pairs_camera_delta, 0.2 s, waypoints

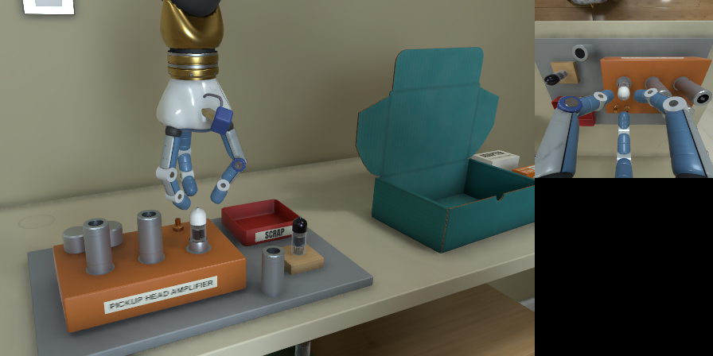R -91 18 634, -2 94 35, -100 -4 4, 34, tips 0 -25 146, 22 12 146, -21 12 146. Camera 1183, 3 -94 -34

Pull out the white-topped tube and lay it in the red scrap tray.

position x=+0 y=+21 z=+8 rotation rx=+0.0 ry=+0.0 rz=+0.0 grip=-8 thumb thumb_x=+0 thumb_y=+4 thumb_z=+0 index index_x=-4 index_y=-2 index_z=+0 middle middle_x=+3 middle_y=-2 middle_z=+0
